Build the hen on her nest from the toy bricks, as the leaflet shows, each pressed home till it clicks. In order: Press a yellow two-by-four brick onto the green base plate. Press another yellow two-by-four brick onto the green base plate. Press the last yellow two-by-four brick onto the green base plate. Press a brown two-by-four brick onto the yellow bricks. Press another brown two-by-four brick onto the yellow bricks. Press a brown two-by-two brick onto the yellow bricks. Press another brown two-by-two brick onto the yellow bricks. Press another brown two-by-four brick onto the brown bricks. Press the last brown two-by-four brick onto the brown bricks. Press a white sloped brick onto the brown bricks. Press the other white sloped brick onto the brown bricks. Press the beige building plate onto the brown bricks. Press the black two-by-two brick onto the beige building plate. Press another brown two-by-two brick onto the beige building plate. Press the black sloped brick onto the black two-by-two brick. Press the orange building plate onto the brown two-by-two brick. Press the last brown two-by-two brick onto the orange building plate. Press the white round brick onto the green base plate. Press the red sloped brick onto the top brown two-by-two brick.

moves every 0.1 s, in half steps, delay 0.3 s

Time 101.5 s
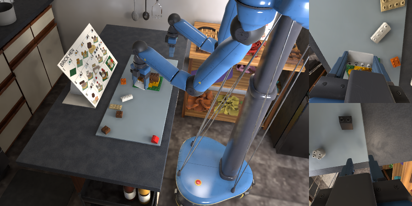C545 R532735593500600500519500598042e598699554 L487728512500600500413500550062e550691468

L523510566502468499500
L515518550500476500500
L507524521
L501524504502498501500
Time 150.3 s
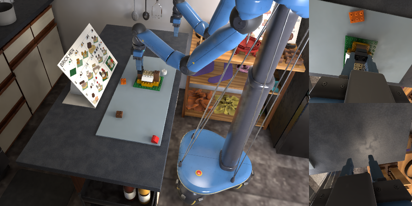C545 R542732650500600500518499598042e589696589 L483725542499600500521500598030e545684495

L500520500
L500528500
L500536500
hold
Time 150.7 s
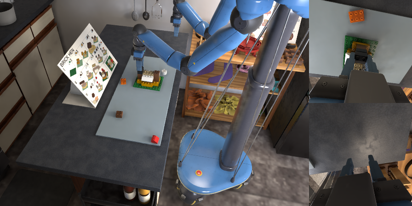C545 R542732649500600501518499598042e589696589 L483726542498600501520499598030e545684495

hold
L500514498
L500504498
L500500500
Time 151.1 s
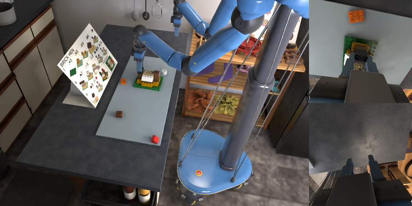C545 R542732649500600501518499598042e589696589 L483727542498600501521500598030e545685494

hold
hold
hold
hold
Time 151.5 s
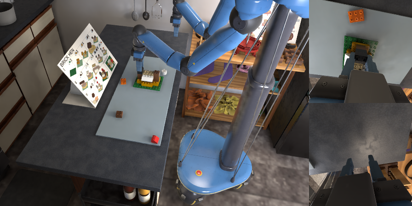C545 R542732650500600500518499598042e589696589 L483727542500600500521500598030e545685495

hold
L500502500
L500504500500500500511
hold
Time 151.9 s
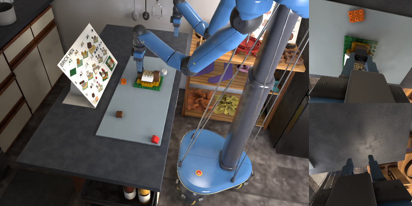C545 R542732650500600501518499598042e589696589 L483727542499600500521500598030e545685495

hold
hold
hold
hold
L500494500
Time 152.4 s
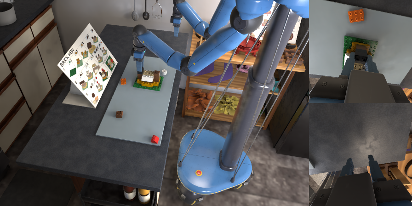C545 R542732650500600501518499598042e589696589 L483727542499600500521500598033e546685494

L500476498
L498458499500506500505
L483458498500526498500
L467470498500548498500
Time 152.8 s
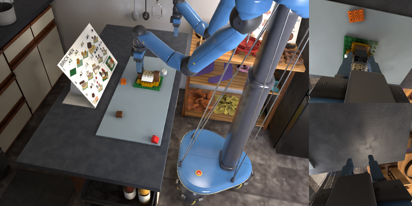C545 R542732650500600500518499598042e589696589 L483725542499600500521500598041e545685495

L456482499500560500500
L454492499500562500500
L456502499500562500500
L456512499500562500500
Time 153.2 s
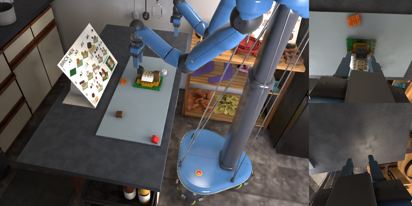C545 R542732650500600500518499598042e589696589 L477718542500600500550500587046e539680497

L456536497500564500500
L456562497500564502500
L458576498500560502500
L462574497500552502500
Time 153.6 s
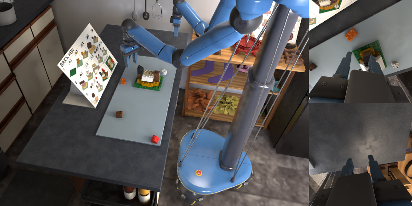C545 R542732650500600501518499598042e589696589 L468720542501600500581499559046e532675499

L471562499500540502500
L482546501500526502500
L492524500500514502500
hold
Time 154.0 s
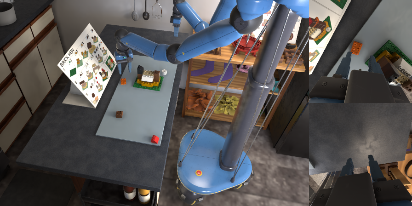C545 R542732650500600501518499598042e589696589 L459736541501600500598499520046e526668500

L500500500
hold
hold
L500522500
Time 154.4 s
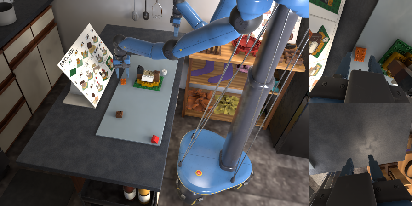C545 R542732650500600500518499598042e589696589 L458741542500600500599500511046e525667501

L500544502500498500500
L500538502
L500522500
L502510500
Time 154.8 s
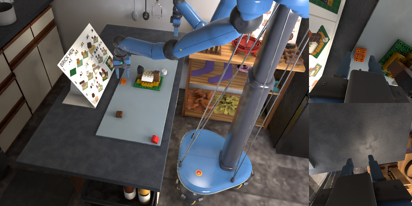C545 R542732650500600500518499598042e589696589 L458746542500600500599500512046e523664502

hold
hold
L500498498500500500460
L500500500500500500460
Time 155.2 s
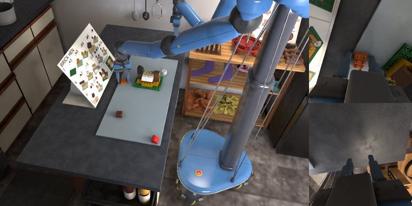C545 R542732650500600500518499598042e589696589 L458749542500600500599500512046e522662503

L500500500500500500460
hold
L500498500500500500462
hold
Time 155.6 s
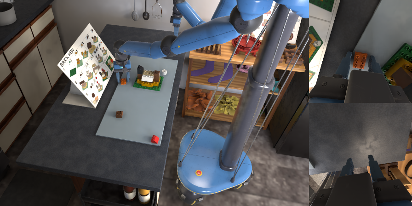C545 R542732650500600500518499598042e589696589 L458749542500600500599500512038e522662503

L500494500
L500472500
L500450500
L502452500
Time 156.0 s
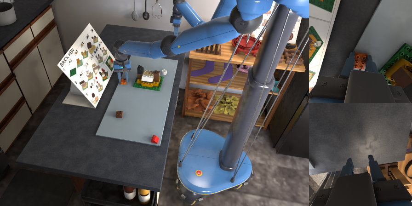C545 R542732650500600500518499598042e589696589 L458748542500600500599500512031e522663503

L501468498
L502486500
L500496500
L500500500
